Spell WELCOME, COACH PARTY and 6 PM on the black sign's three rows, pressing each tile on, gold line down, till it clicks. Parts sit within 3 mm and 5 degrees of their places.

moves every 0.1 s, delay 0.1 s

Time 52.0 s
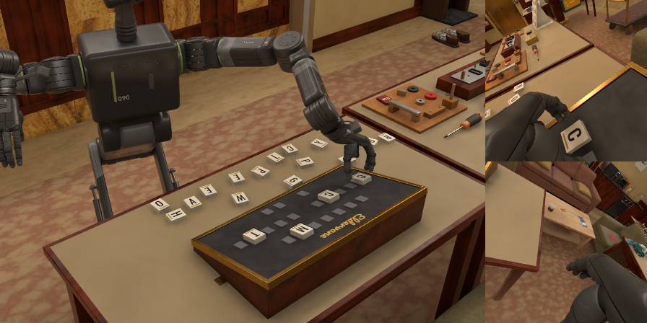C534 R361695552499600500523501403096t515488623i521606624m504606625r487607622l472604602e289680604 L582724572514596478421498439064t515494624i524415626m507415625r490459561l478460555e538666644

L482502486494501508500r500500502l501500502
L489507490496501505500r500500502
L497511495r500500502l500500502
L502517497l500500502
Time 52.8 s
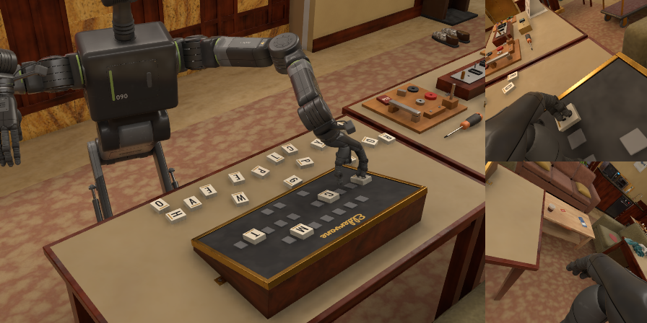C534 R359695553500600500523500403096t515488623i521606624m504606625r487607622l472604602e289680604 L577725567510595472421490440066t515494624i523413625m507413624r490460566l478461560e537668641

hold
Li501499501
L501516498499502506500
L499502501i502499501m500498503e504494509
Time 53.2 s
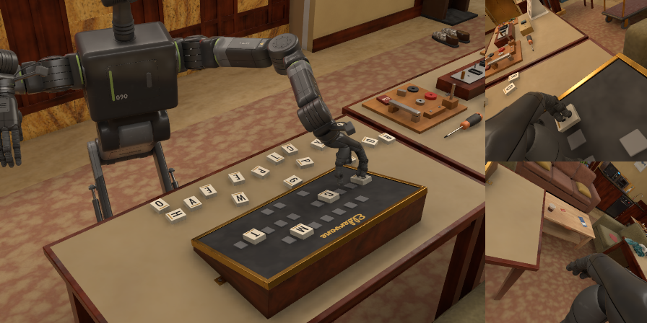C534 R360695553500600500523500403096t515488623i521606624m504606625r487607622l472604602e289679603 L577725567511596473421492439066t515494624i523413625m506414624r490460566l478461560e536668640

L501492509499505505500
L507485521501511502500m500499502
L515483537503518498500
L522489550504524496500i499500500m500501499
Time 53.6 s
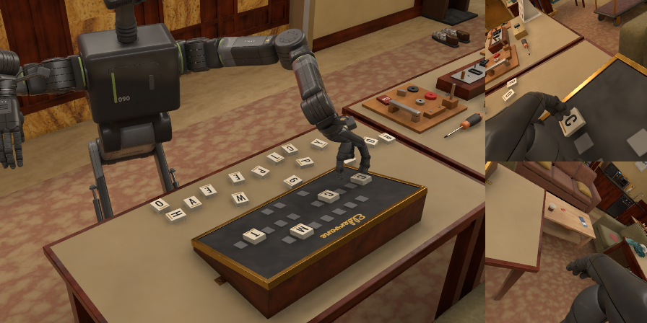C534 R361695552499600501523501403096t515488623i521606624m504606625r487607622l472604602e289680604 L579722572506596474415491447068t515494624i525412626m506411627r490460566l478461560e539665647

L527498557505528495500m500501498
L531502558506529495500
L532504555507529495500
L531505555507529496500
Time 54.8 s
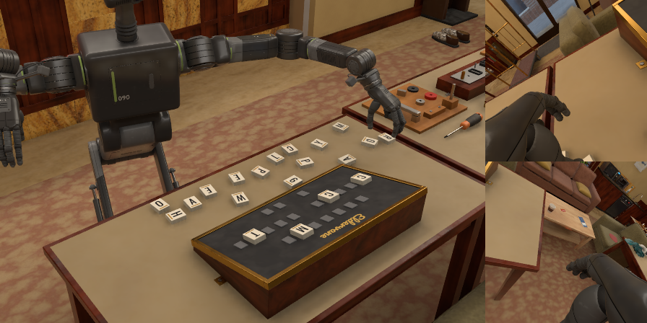C534 R361695553500600500523500403096t515488623i521606624m504606625r487607622l472604602e289680604 L615729640500600495422503562067t515494624i524412626m506412625r490460566l478461560e542688713

L519518535504521499500
L512515521502511499500
L505510509
L501505502501501500500
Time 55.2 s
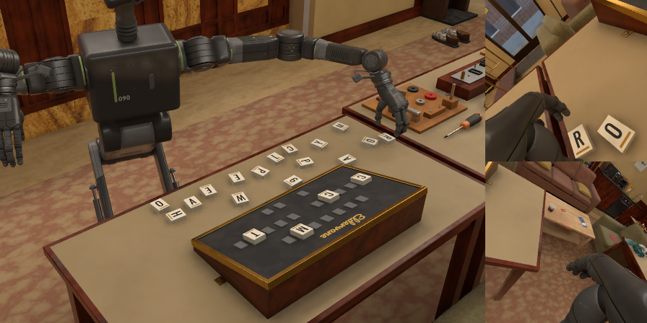C534 R361695553499600500523500403096t515488623i521606624m504606625r487607622l472604602e289680604 L622737653500600499439501579067t515494624i524412626m506412625r490460566l478461560e542689712

hold
L499499499
hold
hold
hold
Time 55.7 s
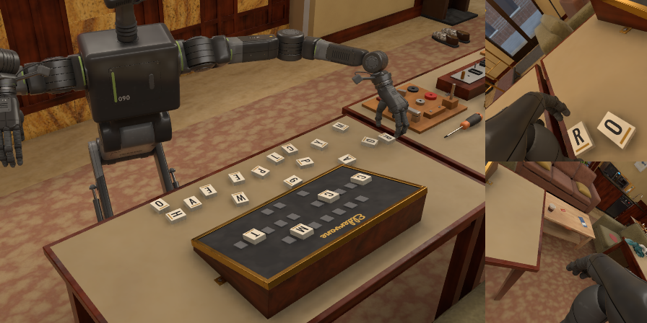C534 R361695553499600500523500403096t515488623i521606624m504606625r487607622l472604602e289680604 L622737653500600500439500579067t515494624i524412626m506412625r490460566l478461560e542689712

L499498498
hold
L499499498
hold
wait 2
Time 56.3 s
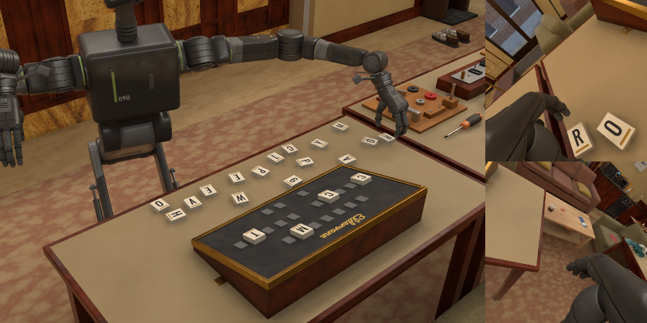C534 R361695553499600500523500403096t515488623i521606624m504606625r487607622l472604602e289680604 L622737653500600500439500579067t515494624i524412626m506412625r490460566l478461560e542689712

L499507498t500495500i500502499m500505500
L499514498500500499500
L499516499i500504500m500505500
L499512499t500496500i500506500m500505500
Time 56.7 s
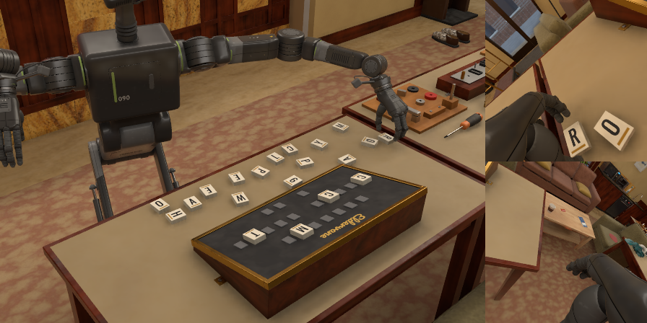C534 R361695553499600500523501403096t515488623i521606624m504606625r487607622l472604602e289680604 L622741653500600500439500579060t515490624i524414625m506417625r490460566l478461560e542689712

L499508499t500496500m500505500
L499504499t500496500i500505500m500505500
Lt500496500i500505500m500505500
Lt500496500i500505500m500505500
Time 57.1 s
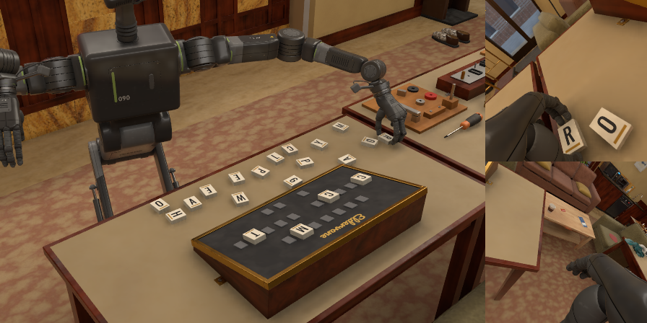C534 R361695553499600500523500403096t515488623i521606624m504606625r487607622l472604602e289680604 L622745652500600500439501579049t515486624i524421625m506423625r490460566l478461560e542689712

Lt500496500i500505500m500505500
Lt500501500i500505500m501500500
Li500505500m500499500
Lt500491499i500502500m500504499r500500499l501500499
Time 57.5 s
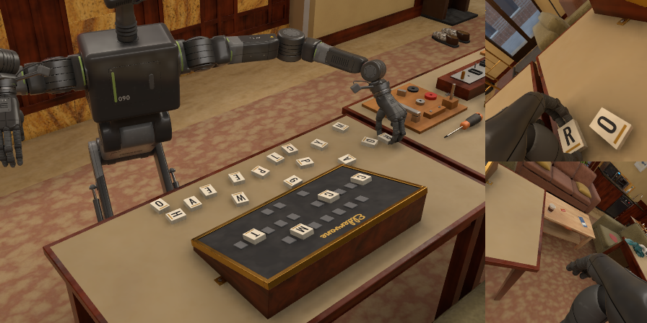C534 R361695553499600500523500403096t515488623i521606624m504606625r487607622l472604602e289680604 L622745652500600500439501579045t515485625i524427625m507426625r490460566l478461560e542689712

Lt501480497i499505499m499509498r500500497l501500497
Lt502474495i499509498m499511497
Li499510498r500500497l500500497
L499494500t502476494i499512497m500513496r500500497
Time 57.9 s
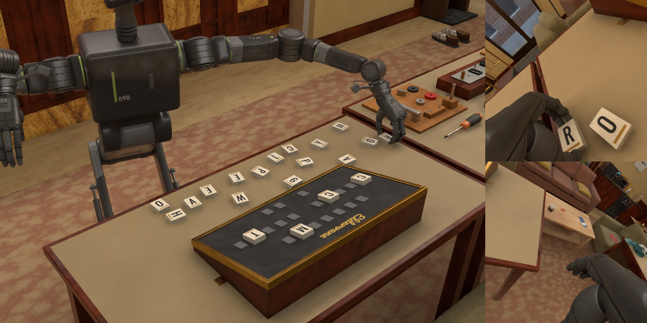C534 R361695553499600500523500403096t515488623i521606624m504606625r487607622l472604602e289680604 L622745653500600500439501579041t515482624i524426626m506426625r490460563l479461557e542689712

L499484499r500500497l501500498
L491478489r500500497l501499498
L478477473499500499500
L467480461499500498500r500499497l500500498
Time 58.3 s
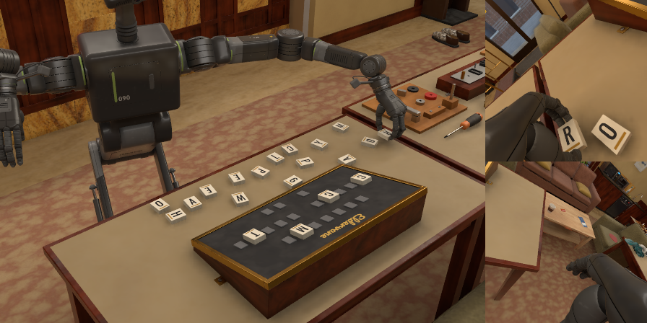C534 R361695553499600500523500403096t515488623i521606624m504606625r487607622l472604602e289680604 L620739650501600499439501579040t515482624i524427625m506427625r490460560l479460554e542689712

L463482456498500498500
L461485455498500499500l500500498
L461487454498499499500
L461489454498499499500r499499499l500499499
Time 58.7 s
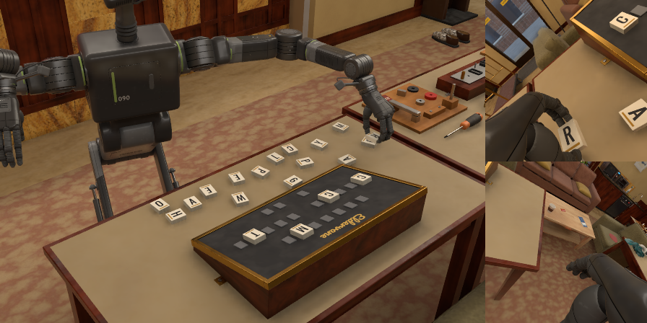C534 R361695553499600500523501403096t515488623i521606624m504606625r487607622l472604602e289680604 L605732632503600497439504579040t515482624i524427625m506427625r490459557l479460552e541689714

L462489453498500499500
L462489454498500499500
L461489453497500498500r500498499l500499499
L461491454
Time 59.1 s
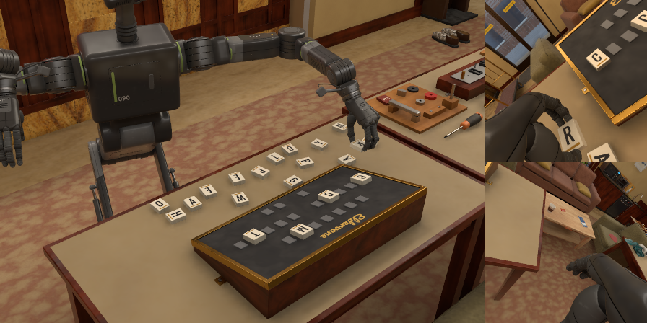C534 R361695553499600500523501403096t515488623i521606624m504606625r487607622l472604602e289680604 L589728613505600494439508579040t515482624i524427625m506427625r490458557l478459551e543686709

L462491455498500499500
L462491454498499499500e508483468
L462492454498499498500e506480464
Re499498502 L462492454498500498500e504479461
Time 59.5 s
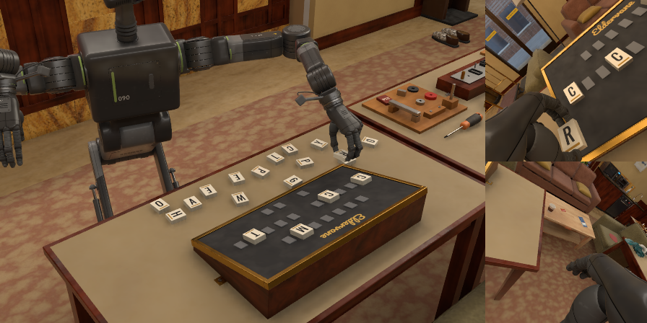C534 R361695553499600500523501403096t515488623i521606624m504606625r487607622l472604602e289680604 L574725594508599492438511578040t515482624i524427625m506427625r490457556l478458550e547680698

L462493455498500499500e501481458
L462493454497499499500e500483455
L463493454497499498500e497484454
L462492454e494485451
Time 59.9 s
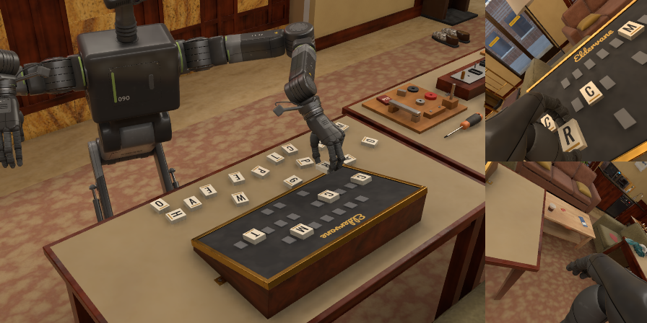C534 R361695552500600501523501403096t515488623i521606624m504606625r487607622l472604602e289680604 L559722575510599489438515577040t515482624i524427625m506427625r490457556l478458550e548672681

L462494455498500498500e490486449
L462495455498500498500e487488449
L463496454497500498500e484491449
L463496453e480492449
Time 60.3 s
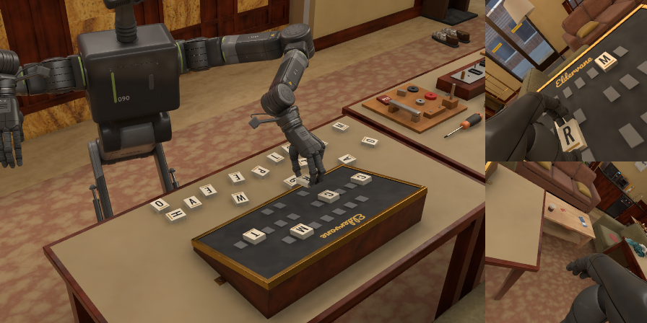C534 R360695552499600500523501403096t515488623i521606624m504606625r487607622l472604602e289680604 L543720556513598486438519576040t515482624i524427625m506427625r490457556l478458550e544666660

L463498454498499499500
L464499455497499498500
L463500454497500498500
L466503456498500498500e468504455
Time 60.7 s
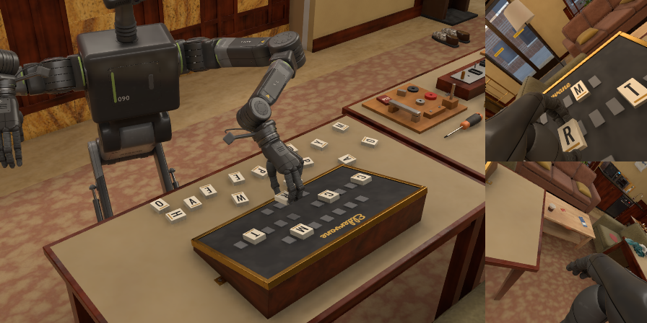C534 R360695552499600501523501403096t515488623i521606624m504606625r487607622l472604602e289680604 L528720536515597483438522575040t515482624i524427625m506427625r490457556l478458550e535664639

L470507459498500498500e467506459
L478510468e473508469
L489512480
L497509492
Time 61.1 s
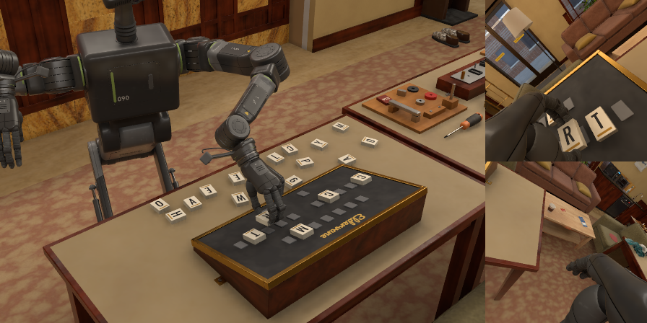C534 R360695552500600501523501403096t515488623i521606624m504606625r487607622l472604602e289680604 L517723520517597482439525575040t515482624i524427625m506427625r490457556l478458550e522667622

L500503498
L500500501499500500500
hold
hold
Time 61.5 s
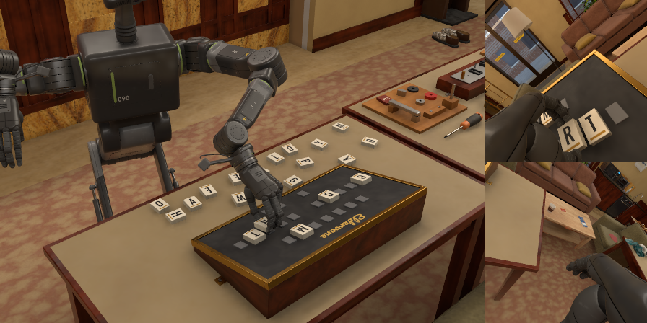C534 R360695552500600500523501403096t515488623i521606624m504606625r487607622l472604602e289680604 L517725519517597481438525575040t515482624i524427625m506427625r490457556l478458550e520669620

hold
hold
L502498502
L502498503
L502498503
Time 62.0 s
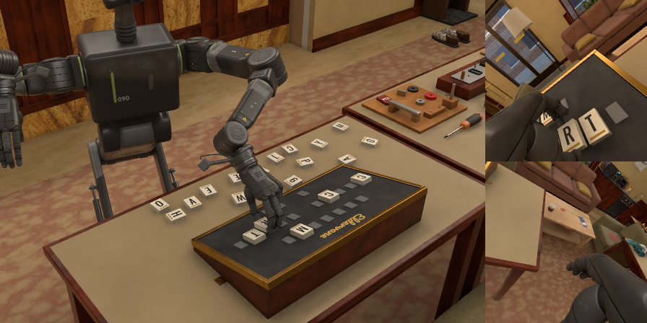C534 R360695552500600501523501403096t515488623i521606624m504606625r487607622l472604602e289680604 L517725519517597481439526575040t515482624i524427625m506427625r490457556l478458550e520669620

hold
hold
hold
L501503500
L502506499500500499500
